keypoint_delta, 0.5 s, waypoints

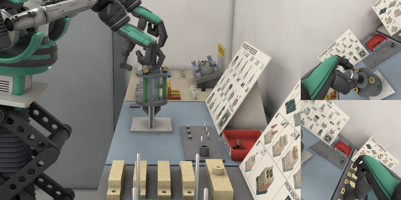R -22 224 1127, -1 100 1, 100 1 -1, 32, tips 16 14 109, 16 79 109, 6 43 74, -10 40 66, -21 39 59. L 5 191 1401, 2 100 2, -100 2 2, 25, tips 16 -27 124, 24 -66 125, 7 -67 125, -10 -42 56, -22 -42 51. Base. Camera 475, 0 26 97, 100 -1 0

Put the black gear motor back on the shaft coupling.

R501501500500499500500499500t500500500i500500500m500500500r500500500l500501500 L500507500514499500484500501t504464484i497518494m499520491r500500500l500500500 B500500500
